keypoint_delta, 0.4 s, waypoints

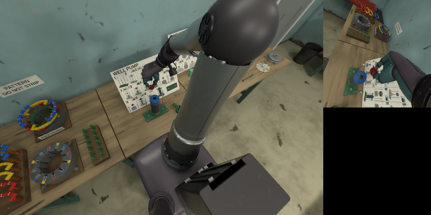R -53 535 440, 0 100 1, -99 0 -13, 1, tips 15 36 124, 16 59 125, 7 45 63, -10 43 55, -22 42 51. Base. Head -31 60. Camera 833, 0 87 50, 100 0 0

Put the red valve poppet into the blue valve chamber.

R513566496494500502505500494t502511497i501490497m500500500r500500500l501500500 B500500500 E501500
